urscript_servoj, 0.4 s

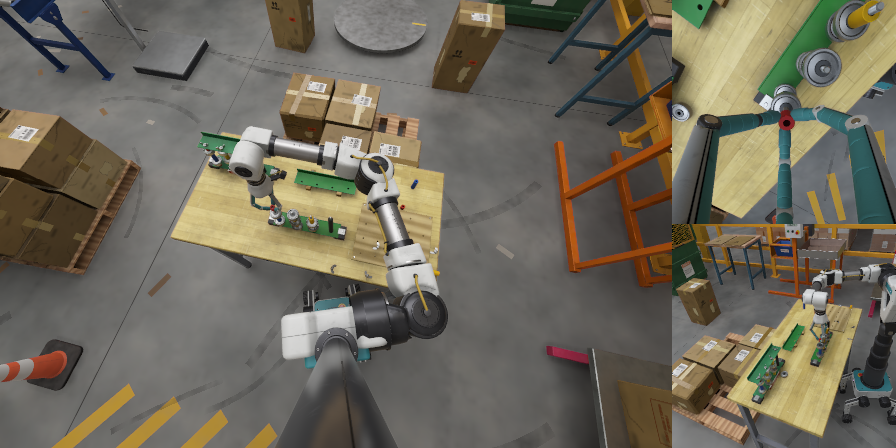R joints 91 0 -82 74 -92 97 88, 473 182 197, 0 1 -100, -98 22 0, 13, tips 0 -10 199, 13 8 199, -11 8 199. Torso joints 407. Base. Camera 44 -10 1046, 36 -5 -93, -13 -99 0
servoj([1.5912, -0.0076, -1.4339, 1.2979, -1.6036, 1.6994, 1.5274])
rq_move(236)
set_thumb([0.000, -0.010, 0.199])
set_index([0.013, 0.008, 0.199])
set_middle([-0.011, 0.008, 0.199])
set_torso([0.407])
set_base([0.000, 0.000, 0.0000])

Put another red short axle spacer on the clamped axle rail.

servoj([1.5521, -0.0031, -1.4624, 1.3055, -1.6331, 1.6611, 1.5274])
rq_move(255)
set_thumb([0.001, -0.001, 0.195])
set_index([-0.007, -0.001, 0.191])
set_middle([0.007, 0.000, 0.192])
set_base([0.000, 0.000, 0.0001])
